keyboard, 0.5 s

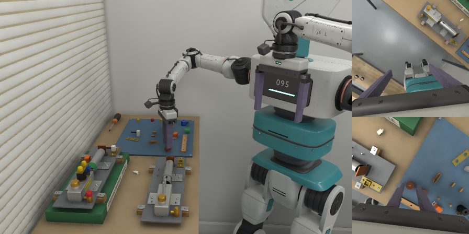R -39 625 1255, 0 100 0, -31 0 95, 42. L 303 340 891, 0 100 0, -65 0 76, 128. Base. Camera 664, 0 37 93, 100 0 0

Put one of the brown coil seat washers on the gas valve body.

R> d1 f15 s1
